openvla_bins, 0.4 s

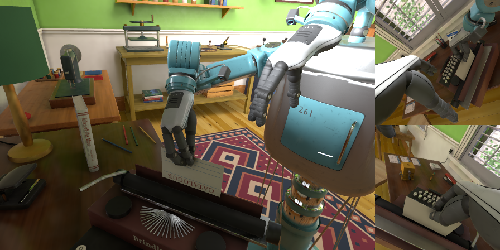R 2 69 437, 22 93 29, -46 36 -81, 0, tips 15 40 124, 20 50 125, 5 51 125. L 157 -30 379, -3 89 45, 80 -25 55, 96, tips 15 12 123, 21 -106 124, 4 -106 125. Camera 1336, 3 -89 -45

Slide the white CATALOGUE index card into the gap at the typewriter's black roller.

128 133 134 125 126 127 0 128 128 128 128 128 128 128 128 128 128 128 128 128 128 128 255 128 128 128 128 128 128 128 128 128
